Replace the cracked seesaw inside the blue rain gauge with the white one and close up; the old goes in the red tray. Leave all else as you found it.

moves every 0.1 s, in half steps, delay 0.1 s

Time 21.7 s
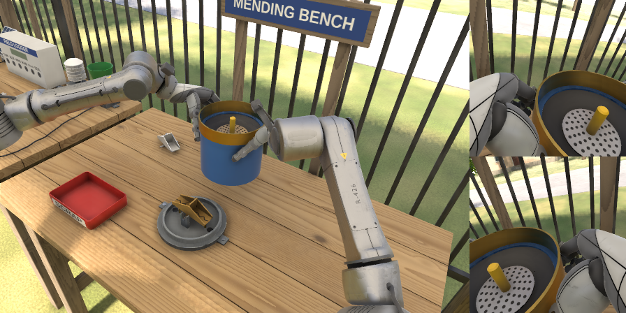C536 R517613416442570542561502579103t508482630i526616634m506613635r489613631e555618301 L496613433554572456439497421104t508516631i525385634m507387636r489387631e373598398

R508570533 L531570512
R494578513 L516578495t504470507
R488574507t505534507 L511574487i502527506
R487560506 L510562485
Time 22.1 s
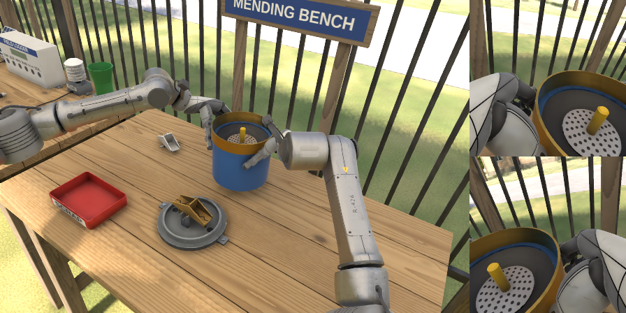C536 R523627424442570543561502579103t508482630i526616634m506613635r489613631e553625302 L501627441554572456439498421104t508516631i525385634m507387636r489387631e381604397

R486542504i500473506 L510544485i502527506
R495520496 L499524491t504470507i502528506
R508504486 L487508501
R528500474t505533507e506512480 L467502520t504472506i501527505
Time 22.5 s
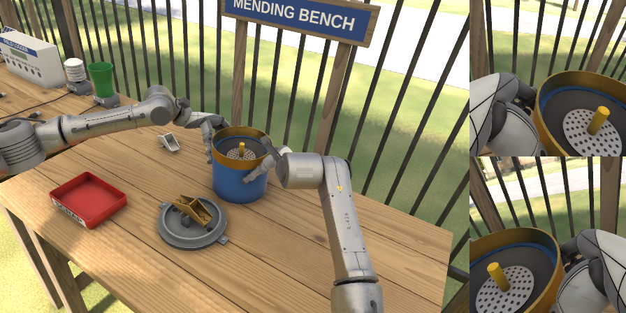C536 R523637423442569543561502579103t508483630i526615634m506613635r489613631e553631300 L501637441554572456439498421104t508515631i526387635m507387636r489387631e381610397

R548500459 L451500534
R540500466i499487502 L458500528t502484503i499516503
Rt499496500i499507499 L476498514t499507499i500499500
R502498496t497480497i499519496 Lt497518497i499481497e507496500
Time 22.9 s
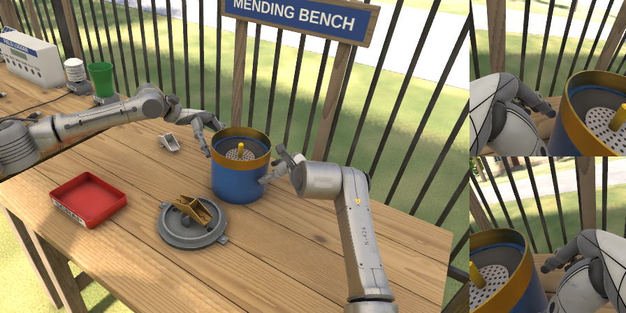C536 R531638417442569543561502579071t512514637i526590639m506613635r489613631e556632293 L493637446554572456439498421073t512489637i527412640m507387636r489387631e377611397

Rt497478496i500519496 Lt497518496i498479496
Ri500512497 Lt498512497i498482496
Rt499493498 Lt500503499m500501500r500501500
Ri500502499 L483498506504500502500t501497500i500500499m500504500r500504500
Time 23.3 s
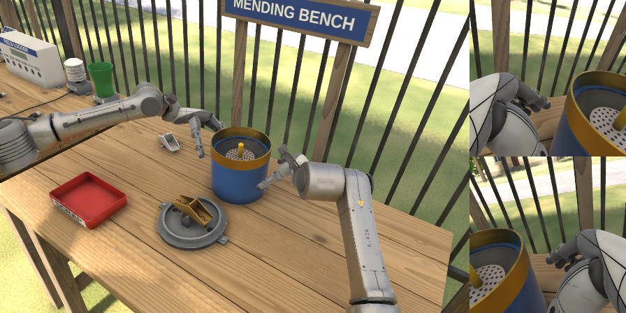C536 R532638417442569543561502579102t509493634i525611635m506613635r489613631e556632293 L493637447554572456439498421102t509508634i525392636m507387636r489387631e377610397

Ri500501500 L460496519506498506500t501492500i500506500m500508500r500507500
L439492511510498513500t502491500i500509500m500510500r500510500
L428486485514498520500t502490500i500509500m500510500r500511500
L439482448515498521500t502490500i500510500m500510500r500511500e428468504
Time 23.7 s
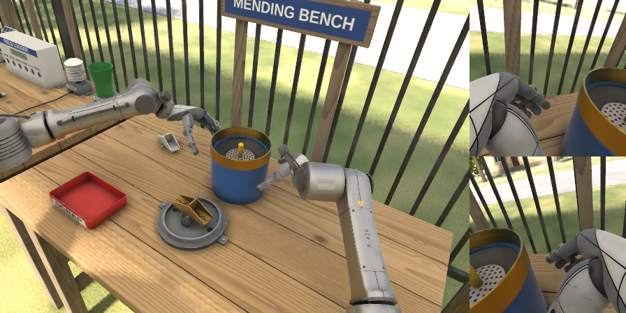C536 R532638417442569543561502579103t509490633i525612635m506613635r489613631e556632293 L485637450551576460439499420089t510501634i525396636m506395636r489394631e371609398

L459480417513498518500t502490500i500510500m500511500r500510500e438464502
L475482401512498516500t501495500i500509500m500506500r500505500
L482482396511498514500t501496500i500504500m500505500r500505500
L483482398511500514500t500499500i500501500m500501500r500504500
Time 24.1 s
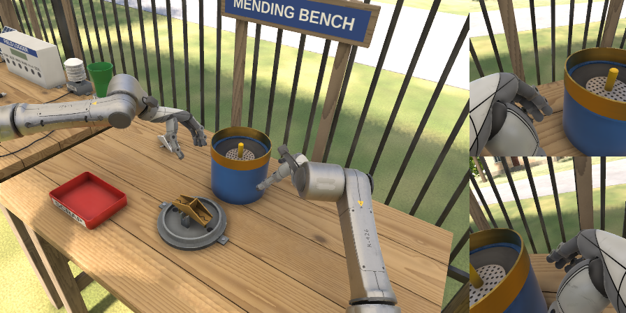C536 R532638416442569543561502579103t509490633i525612635m506613635r489613631e556632293 L475634435541586470442499419065t512489634i525408636m506408636r489407631e356602398

L483482398509500515500t500490500i500504500m500503500
L486484396509500515500t500499500i500502500
L494488394510498517500t500495500i500504500m500503500
L510496401510498517500t499504500i500499500m500501500e539474502
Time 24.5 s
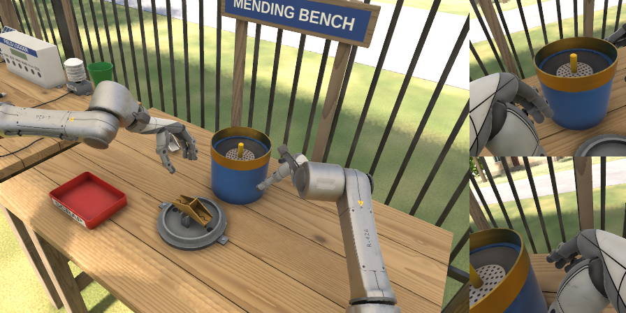C536 R532638416442569543561502579103t509490633i525612635m506613635r489613631e556632293 L472631414532592478443500418056t513483634i525412636m506410636r489411631e352597398

L529506408512500516500e567476502
L537512426510500513500
L536514451506500510500t500501500
L521510473
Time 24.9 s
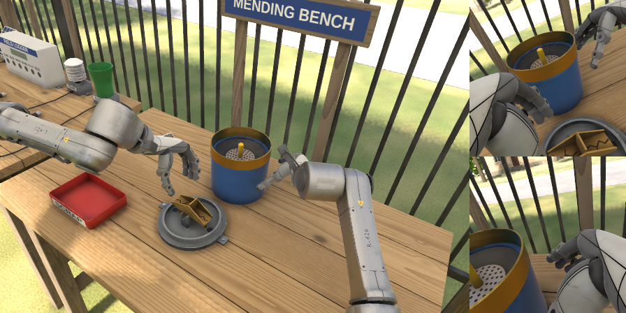C536 R532638416442569543561502579103t509490633i525612635m506613635r489613631e556632293 L476632396522597486444501417059t512487634i525411636m506411636r489411631e362593398

L507502489501500502500
hold
L497498499
Lt500499500m500501500r500501500
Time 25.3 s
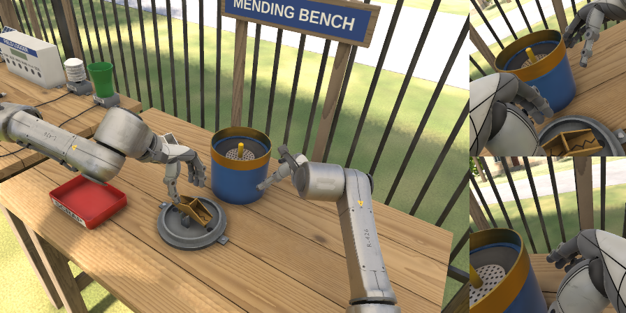C536 R532638416442569543561502579103t509490633i525612635m506613635r489613631e556632293 L479634393519597488445500417059t512487634i525411636m506411636r489411631e368593398

L498512501t501496500i500504500m500505500r500504500
L498528501t501495500i500505500r500505500
L497534499498500501500t501495500i500505500m500506500r500505500
L497532499t501496500i500505500m500506500r500505500
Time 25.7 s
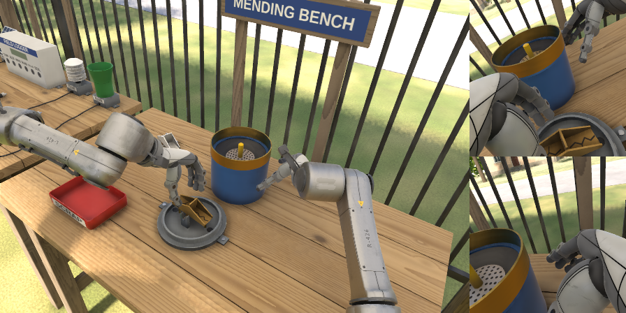C536 R532638416442569543561502579103t509490633i525612635m506613635r489613631e556632293 L479638393519597487444500417051t513483634i525415636m506416636r489415631e368595398

L497526499t501496500i500505500m500506500r500505500
L497524499t501496500i500505500m500506500r500505500
L497518499t501496500i500506500m500506500r500505500
Lt501496500i500505500m500506500r500505500
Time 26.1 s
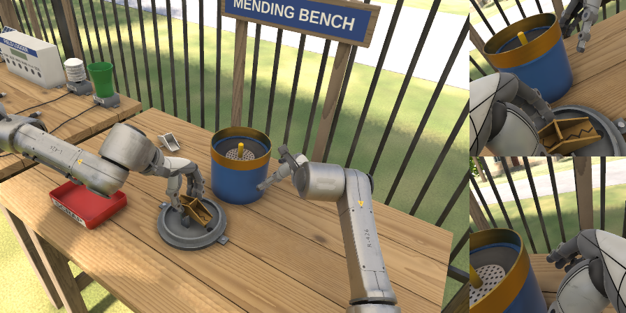C536 R532638416442569543561502579103t509490633i525612635m506613635r489613631e556632293 L479644393519597487444499417040t514478634i525421636m506424636r489421631e368599399

Lt501496500i500506500m500505500r500505500
Lt501496500i500506500m500505500r500505500
Lt500501500i500506500m501500500r500505500
Lt500499500i500501500m500501500r500505500
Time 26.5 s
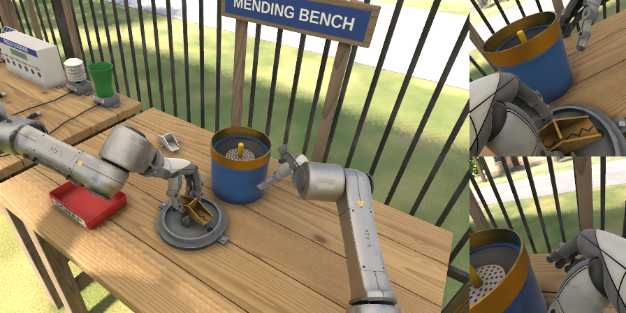C536 R532638416442569543561502579103t509490633i525612635m506613635r489613631e556632293 L479644393519597487444500417031t514476634i525428636m506429636r489427631e368600399

Lt501490498i500504498m500503498r500506500
Lt502481496i499508497m499505498r500502499
L498498497t502476494i499511497m500506498r500504499
L499478498t502477494
